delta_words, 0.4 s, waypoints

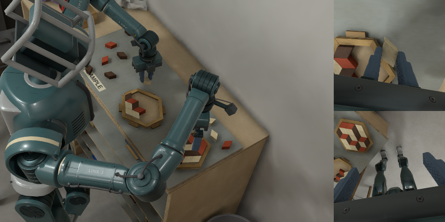R 178 1131 853, 0 100 0, -3 0 -100, 110. L 34 1445 1347, 0 100 1, 91 -1 43, 26. Base. Camera 1527, 6 77 63, 100 -8 0

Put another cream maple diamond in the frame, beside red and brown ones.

R right 0 L left 33 down 6 near 63 cw 19 close 5 B500500500
